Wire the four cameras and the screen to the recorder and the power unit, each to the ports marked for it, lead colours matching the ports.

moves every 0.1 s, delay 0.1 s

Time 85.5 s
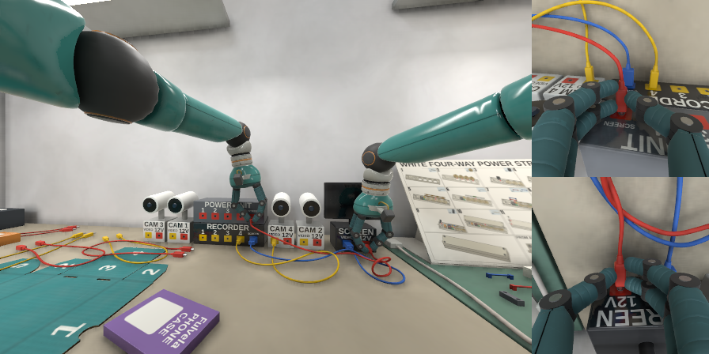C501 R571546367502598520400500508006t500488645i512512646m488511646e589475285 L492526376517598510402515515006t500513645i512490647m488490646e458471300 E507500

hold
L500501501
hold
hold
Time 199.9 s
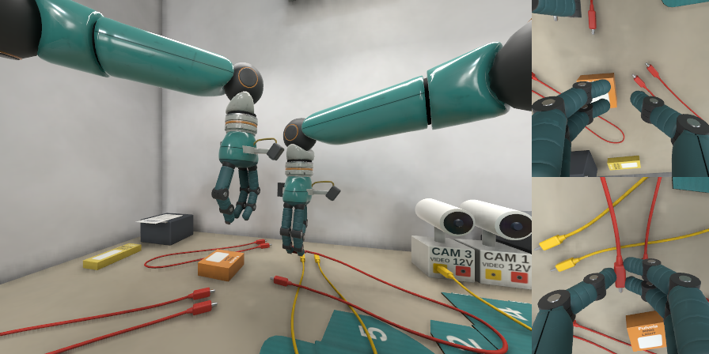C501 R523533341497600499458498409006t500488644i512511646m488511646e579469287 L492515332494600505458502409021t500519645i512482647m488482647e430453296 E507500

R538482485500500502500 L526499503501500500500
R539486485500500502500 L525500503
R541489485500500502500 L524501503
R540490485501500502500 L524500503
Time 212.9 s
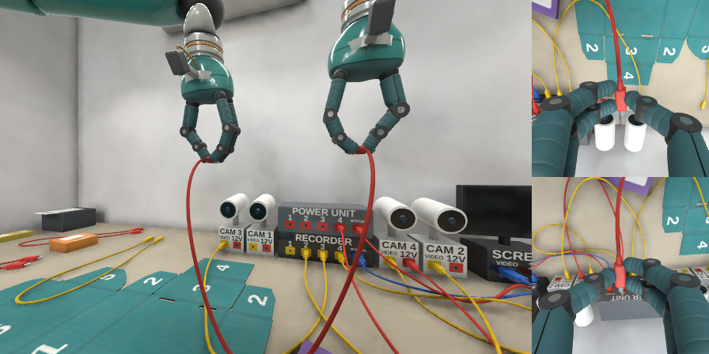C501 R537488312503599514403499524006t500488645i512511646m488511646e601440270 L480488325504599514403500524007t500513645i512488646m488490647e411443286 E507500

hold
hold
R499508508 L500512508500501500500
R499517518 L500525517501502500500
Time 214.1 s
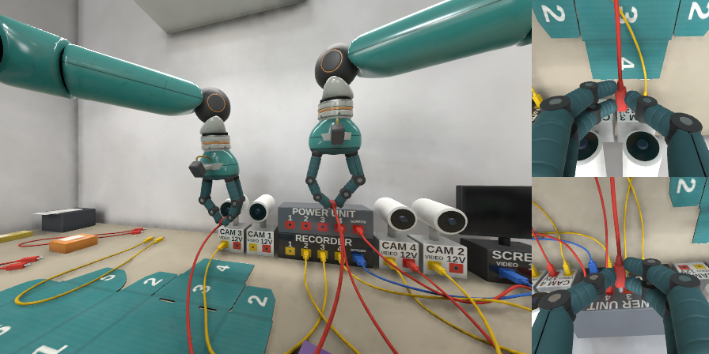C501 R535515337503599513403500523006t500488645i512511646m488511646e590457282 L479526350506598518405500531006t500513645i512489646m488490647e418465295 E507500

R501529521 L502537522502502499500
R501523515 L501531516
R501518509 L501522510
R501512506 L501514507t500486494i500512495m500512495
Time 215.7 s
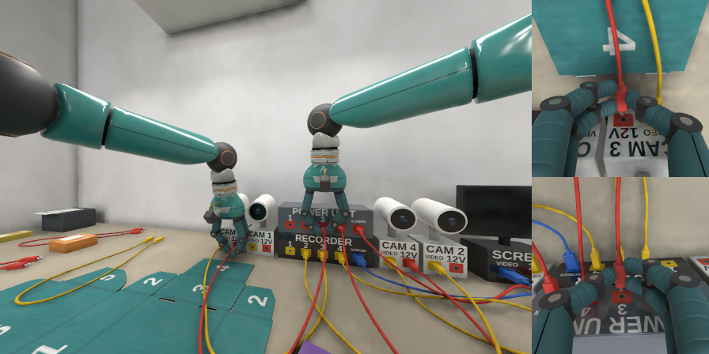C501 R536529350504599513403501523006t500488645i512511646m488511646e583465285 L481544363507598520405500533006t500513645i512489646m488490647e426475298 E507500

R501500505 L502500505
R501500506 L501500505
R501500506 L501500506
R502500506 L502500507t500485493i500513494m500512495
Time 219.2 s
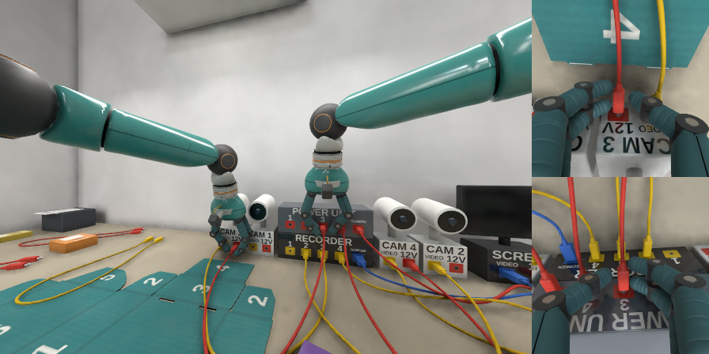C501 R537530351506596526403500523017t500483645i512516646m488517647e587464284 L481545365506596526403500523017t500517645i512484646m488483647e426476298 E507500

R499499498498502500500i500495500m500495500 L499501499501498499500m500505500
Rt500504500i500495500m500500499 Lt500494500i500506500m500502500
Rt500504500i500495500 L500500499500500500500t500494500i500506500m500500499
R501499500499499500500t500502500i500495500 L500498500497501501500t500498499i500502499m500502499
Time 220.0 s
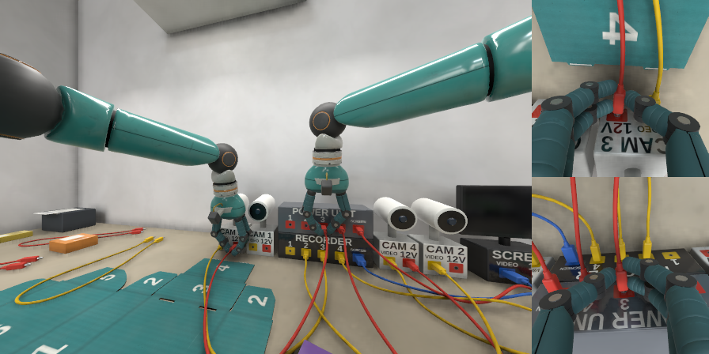C501 R537529351505597522403500523006t500488645i512509647m488513646e586465284 L481544365505598521403500523006t500511645i512489647m488487646e427476298 E507500

R504500511t500528483i500478488 L502499511t500472483i500524488m500524488
R504500513 L503499513
R504501512 L503499514
R505500512m500477489 L502500511
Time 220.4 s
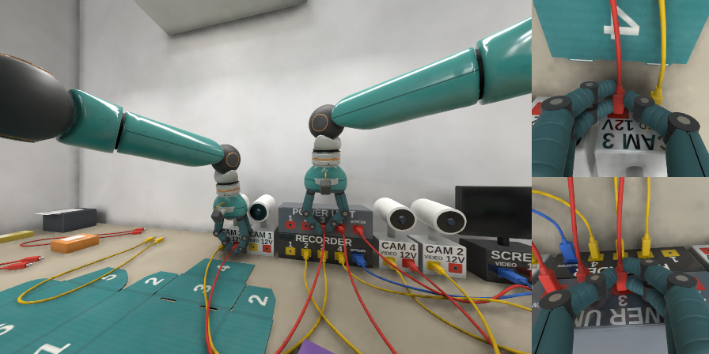C500 R537529353505598521403500523004t500489644i512509646m488512646e584466286 L481544368505598521403500523005t500510644i512489646m488487646e431477300 E507500

R505500511
R504500508 L501500507
R503501504 L500500504
R503500502 L500500502
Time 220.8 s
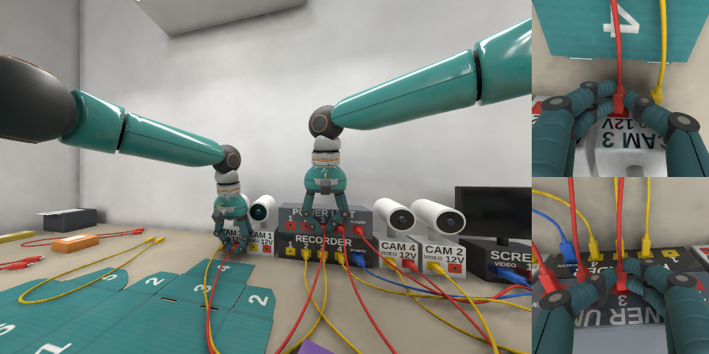C500 R537529353505598521403500523004t500489644i512509646m488512646e584466286 L481544368505598521403500523005t500510644i512489646m488487646e431477300 E507500

R502500501 L499499500
R502500501
L500500501
hold
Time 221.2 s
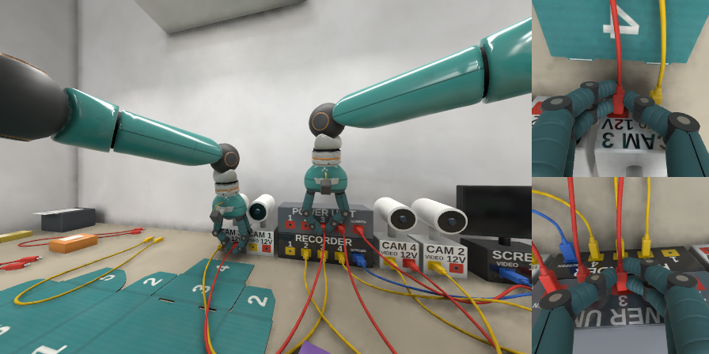C501 R537529352505597522403500523004t500490644i512509646m488512646e585465285 L481544367505598521403500523005t500510644i512489646m488487646e429476299 E507500

hold
R502500500t500524486i500480490m500479490 L500500500t500475485i500521490m500522490
R501500499t500512494i500491495m500489495 L500499499t500488493i500510495m500511495
R500495496t500497500i500504499m500501499 L499495497t500504499i500497499m500499499
R496489493500499500500t500491501i500509500m500506500 L497490494t500510501i500493500m500495500
R487483488499497500500t500490502i500509501m500505500 L492483491500498500500t500510501i500492500m500494500
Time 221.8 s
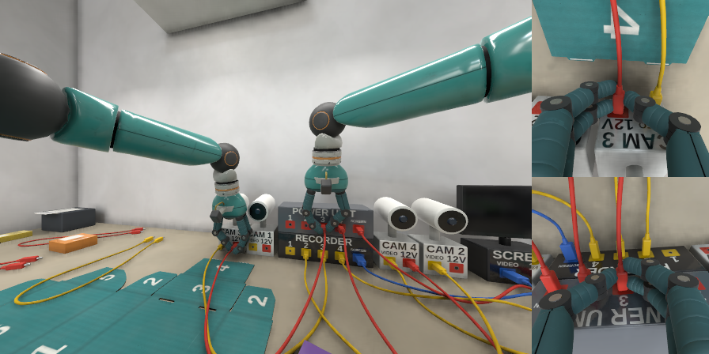C501 R537528351505597522403500523008t500488644i512511645m488515646e586464284 L481543366505598521403500523009t500512644i512488646m488485646e427475298 E507500

R478480484499495500500t500492501e493485500 L487478489500496500500i500494501m500495500e483483496
R467484483498493500500t500497501i500503501 L481477488498494500500t500503501m500498500
R459486483497491501500 L475476488497492500500
R455490484497490501500t500501500 L470477489497490500500t500499500m500501500
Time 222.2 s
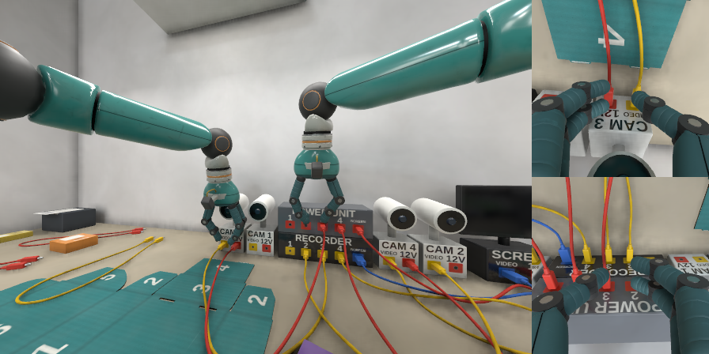C501 R525520344503598520401500514022t500479646i512519647m488519646e580459285 L474533361504598520401500516023t500521645i512481646m488481646e418468295 E507500

R453493485497489501500 L468478490497489500500
R452495486497489501500 L467481491496489500500
R452496487497489501500e465497503 L466484492496488500500
R452499488496489500500 L465485493496488499500
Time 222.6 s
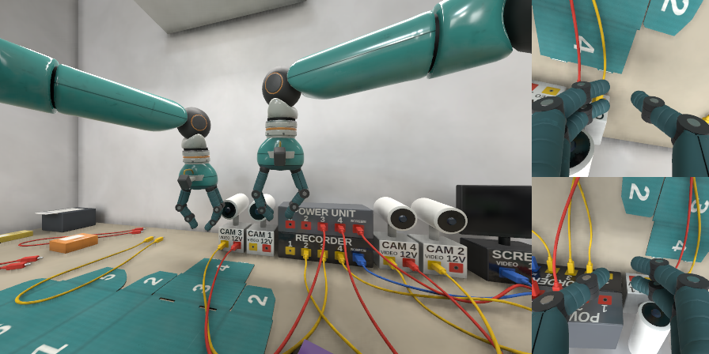C501 R507517338499599516400499500022t500480646i512519647m488519646e570459287 L462525357501599517400501501022t500520645i512481646m488481646e410464292 E507500

R452500488496489500500 L464485494496488499500
R451501488497488500500 L464487494496487499500e482492488
R453501490497489500500 L466488494497488499500e484490488
R461501491498491500500 L471490495497490500500
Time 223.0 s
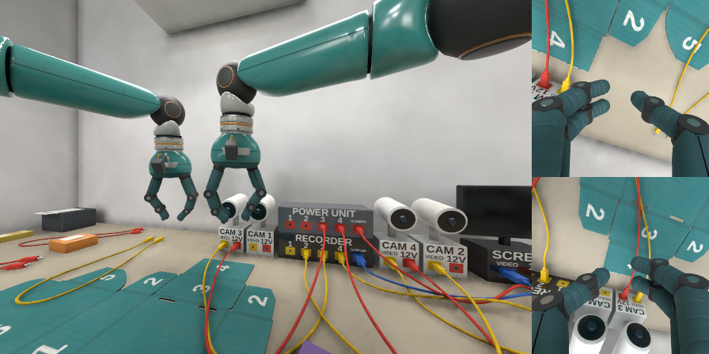C501 R483518331497599510402498481022t500480646i512519647m488519647e546460286 L444519353501599511402503480022t500520645i512481646m488481646e400460285 E507500

R472501493499493501500 L479492497498493500500
R486502497499496501500 L490497499499496500500
L498499500
R500500501
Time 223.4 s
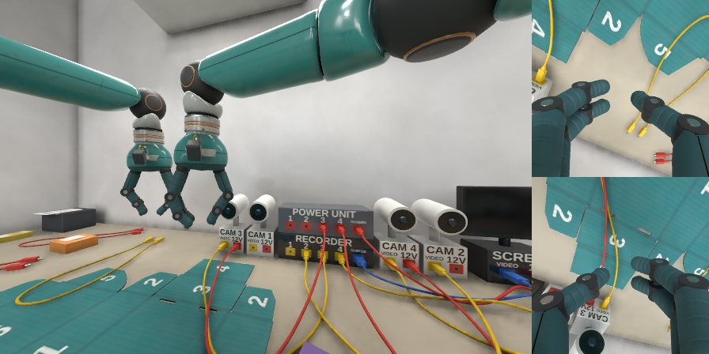C501 R473518329495600507404497472022t500480646i512519647m488519647e538462284 L436516351500600508404503471022t500520645i512481646m488482646e397459283 E507500

R500500500
hold
B495505497
B487514493
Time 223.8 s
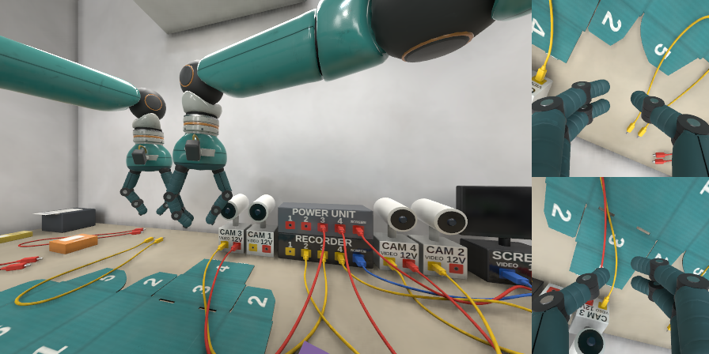C501 R473518329495600507404497472022t500480646i512519647m488519647e538462284 L436516351500600508404503471022t500520645i512481646m488482646e397459283 E507500

B480520490
B478522490
B482518492
B491509495
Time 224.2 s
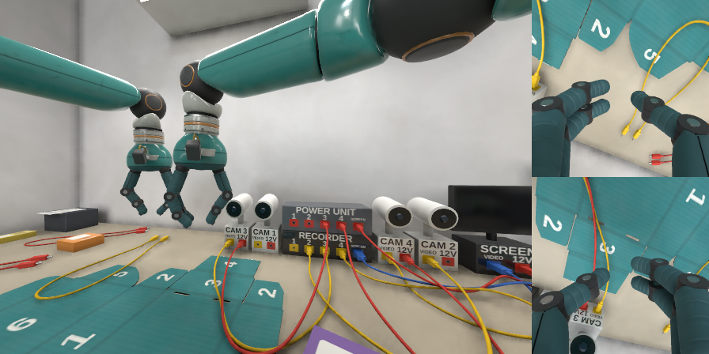C501 R473518329495600507404497472022t500480646i512519647m488519647e538462283 L436516351500600509404503471022t500520645i512481646m488482646e397459283 E507500

B497504497
B497509495
B493517490
B489525487
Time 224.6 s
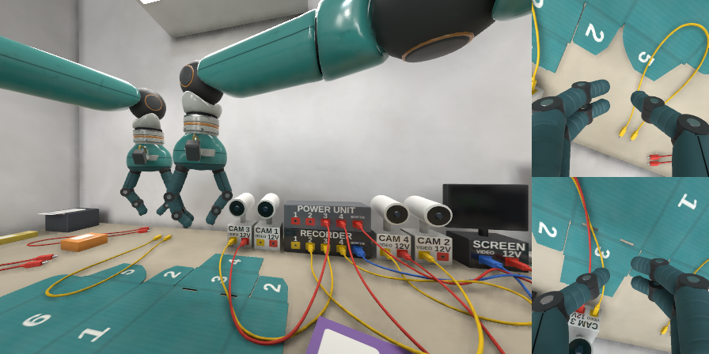C501 R473518329495600507404497473022t500480646i512519647m488519647e537462283 L436516351500600508404502471022t500520645i512481646m488482646e396459282 E507500

B487529485
L499500500 B487530484
B488528485
B489523487
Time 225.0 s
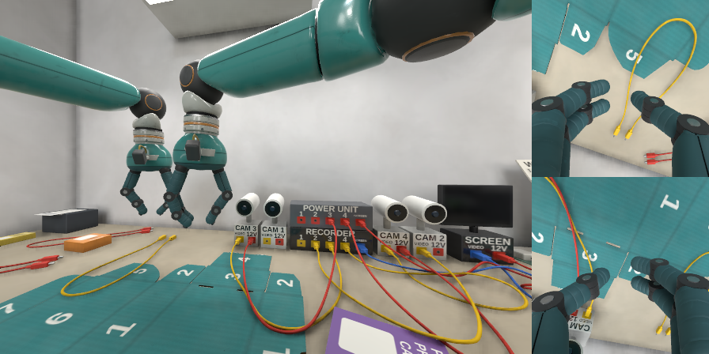C501 R473518329495600507404497472022t500480646i512519647m488519647e537462283 L436516351500600508404503471022t500520645i512481646m488482646e396459283 E507500

B492516490
B496508495
B499503498
B500505497
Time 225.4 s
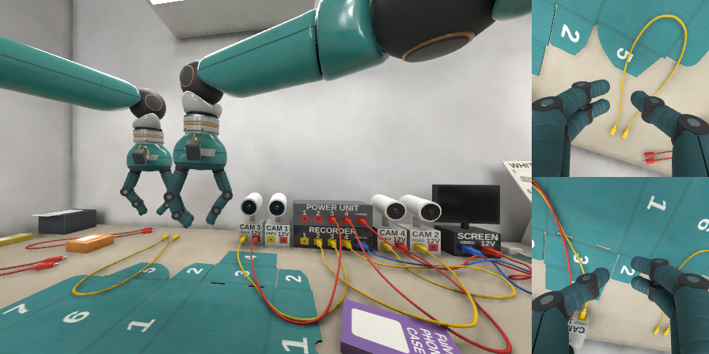C501 R473518329495600507404497472022t500480646i512519647m488519647e539462284 L436516351500600509404503471022t500520645i512481646m488482646e398459283 E507500

B500511494
B499517491
B498522488
B497527485
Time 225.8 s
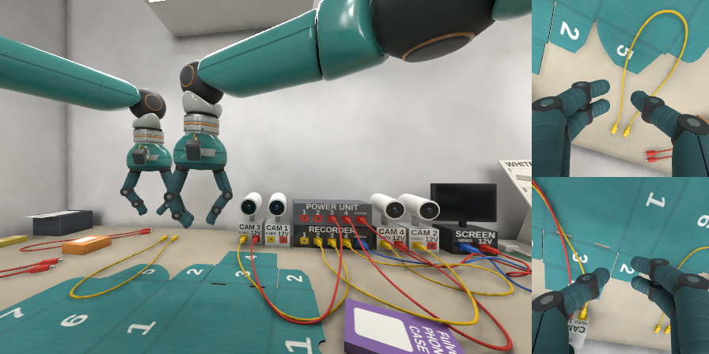C501 R473518329495600507404497472022t500480646i512519647m488519647e537462284 L436516351500600508404502471022t500520645i512481646m488482646e396459283 E507500

B497530483
B497532482
B496534481
B496535480
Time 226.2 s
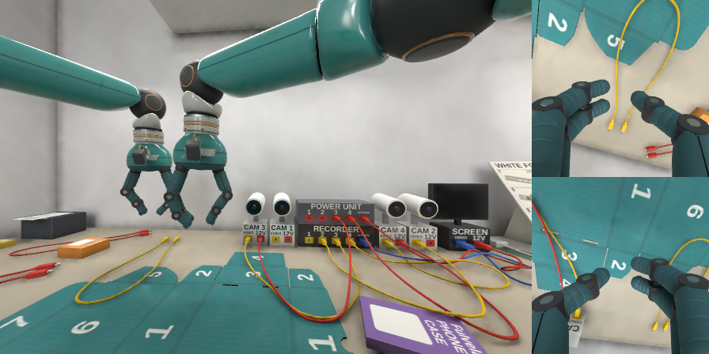C501 R473518329495600507404497472022t500480646i512519647m488519647e538462284 L436516351500600508404502471022t500520645i512481646m488482646e397459283 E507500

B497535480
B497534481
B497532482
B498530483
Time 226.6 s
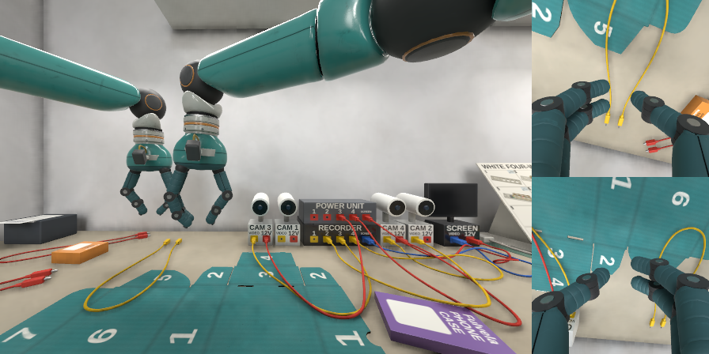C501 R473518329495600507404497472022t500480646i512519647m488519647e539462284 L436516351500600508404503471022t500520645i512481646m488482646e398459283 E507500

B498526485
B498522487
B498517490
B499511494
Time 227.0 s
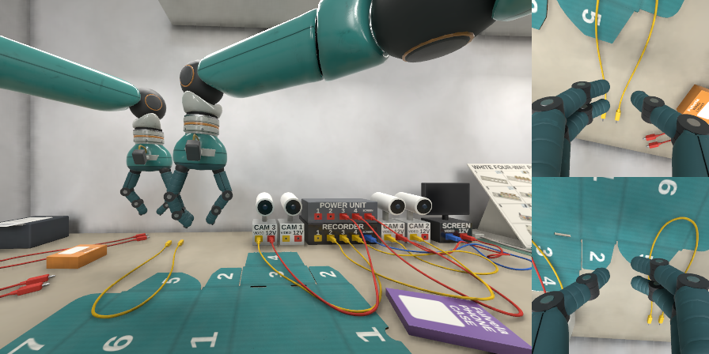C501 R473518329495600507404497472022t500480646i512519647m488519647e538462284 L436516351500600508404503471022t500520645i512481646m488482646e397459283 E507500

B499506497
B500503498
B502507496
B504514493
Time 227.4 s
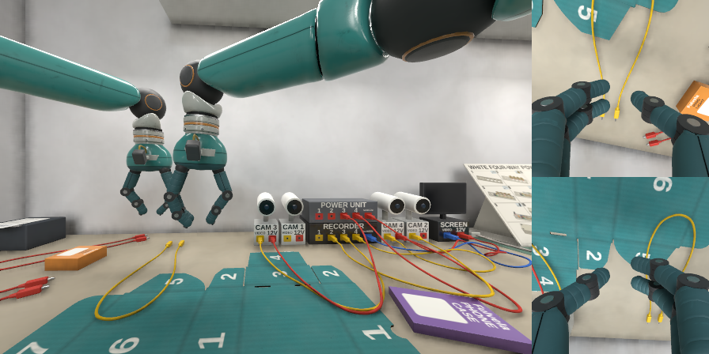C501 R473518329495600507404497472022t500480646i512519647m488519647e538462284 L436516351500600509404502471022t500520645i512481646m488482646e397459283 E507500

B506521489
B508527487
B508531485
B509532484
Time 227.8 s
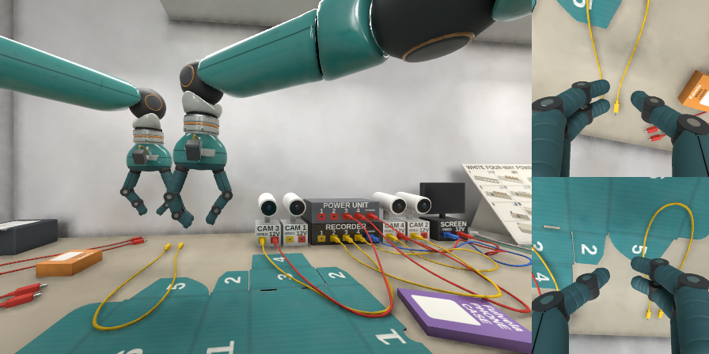C501 R473518329495600507404497472022t500480646i512519647m488519647e537462284 L436516351500600509404502471022t500520645i512481646m488482646e396459284 E507500

B509531484
B508528485
B507524487
B505519490
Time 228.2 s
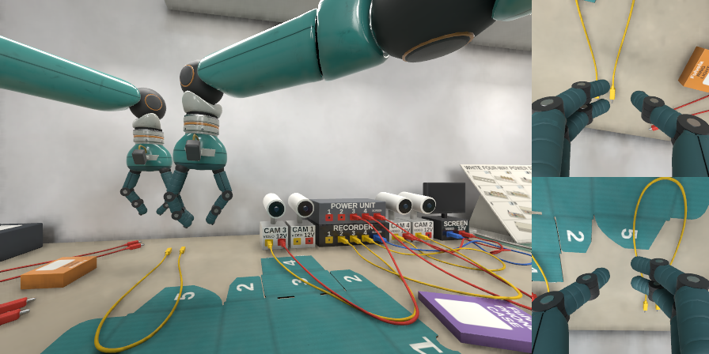C501 R473518329495600507404497472022t500480646i512519647m488519647e538462284 L436516351500600508404503471022t500520645i512481646m488482646e397459284 E507500

B503512494
hold
hold
hold
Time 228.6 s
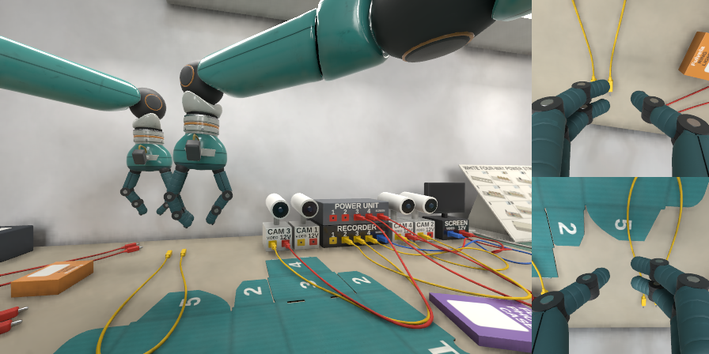C501 R473518329495600507404497472022t500480646i512519647m488519647e539462284 L436516351500600508404503471022t500520645i512481646m488482646e398459283 E507500

hold
hold
hold
hold
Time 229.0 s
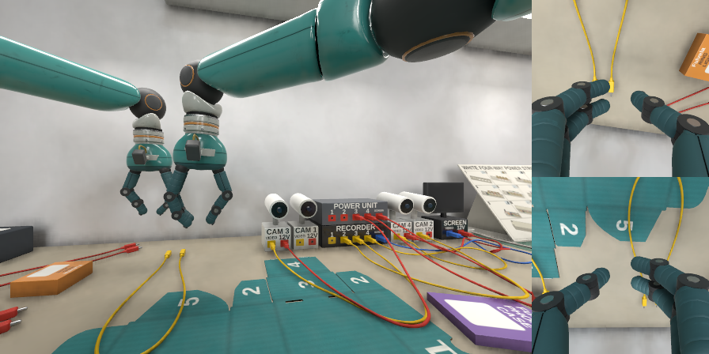C501 R473518329495600507404497472022t500480646i512519647m488519647e539462284 L436516351500600508404503471022t500520645i512481646m488482646e398459283 E507500

hold
L501509507
L502519515
L503528520
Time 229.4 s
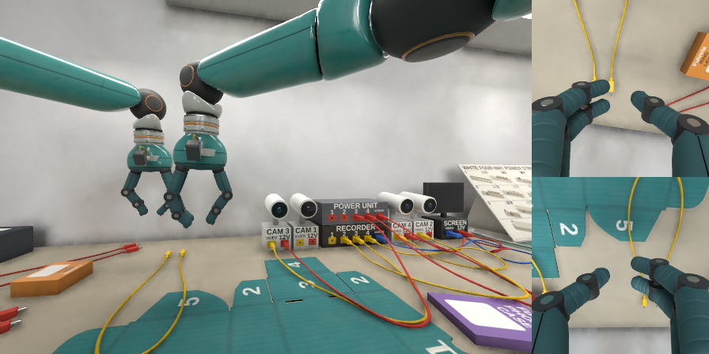C501 R473518329495600507404497472022t500480646i512519647m488519647e538462284 L436518353500600509404503471022t500520645i512481646m488482646e398460284 E507500

L503533522500501500500
L502538521
L502539518
L501536513
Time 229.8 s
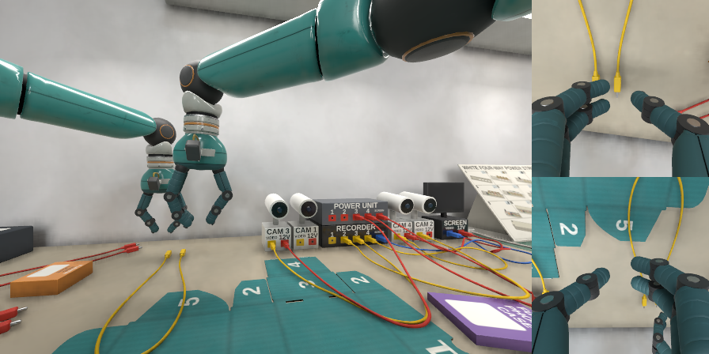C501 R473518329495600507404497472022t500480646i512519647m488519647e538462284 L438534363500600508404502472022t500520645i512481646m488482646e408471291 E507500

L501530508
L501522504e506508503
L500514501
L500508500
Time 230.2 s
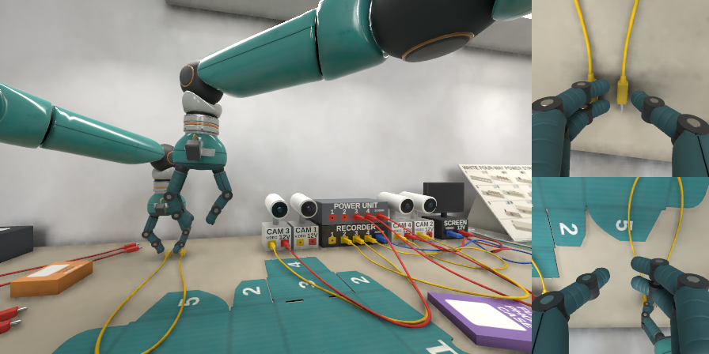C501 R473518329495600507404497472022t500480646i512519647m488519647e538462284 L438546366500600508404502472022t500520645i512481646m488482646e411476293 E507500

L500506500
Li500500501
hold
hold
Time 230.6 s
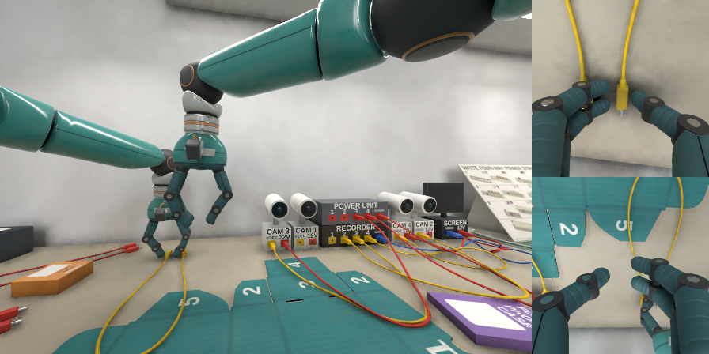C501 R473518329495600507404497472022t500480646i512519647m488519647e538462284 L438547366500600509404503472021t500520645i512482647m488482646e411476293 E507500

R507500500500501500500 L499501500t500496500i500505500m500505500
R516500500500503500500 L498501499
R523500500500505500500 Lt500496500i500505500
R527500499500505500500 L499500499t500496500i500505500m500505500
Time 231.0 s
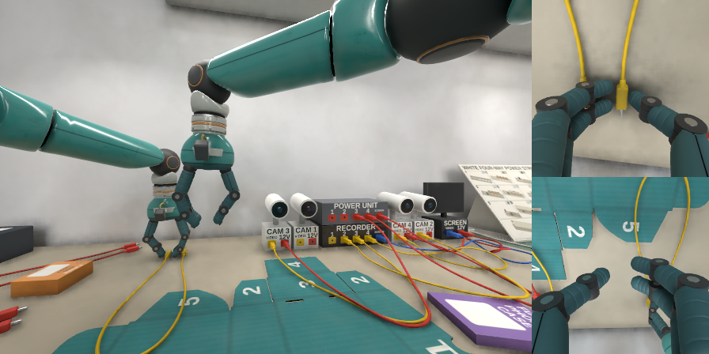C501 R478518329495600507403497475022t500480646i512519647m488519647e543462285 L438547366500600509404503472014t500516645i512485647m488485646e411476293 E507500

R529499499500505500500 L499496499t500496500i500505500m500505500
R529500499499505500500 L499490499t500496500i500505500m500505500
R529500499499505500500e529495500 L500480499t500497499i500503499m500502499
R529500499500506500500 L501471496t500489495i500508496m500508496
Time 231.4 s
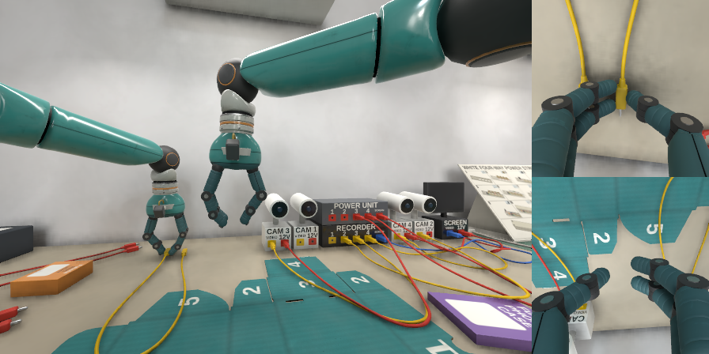C501 R492518328496600508401497484022t500480646i512519647m488519647e560460287 L437543365500600508404502472009t500515646i512488647m488488647e410474292 E507500

R529499499500506500500 L503462486500503500500t500481490i500514493m500513493
R529501499499505500500 L504460474500506500500t500479489i500516492m500515493
R529500499500505499500 L505466463500508500500m500515493
R529500499500506499500 L509477455499509500500e472479478
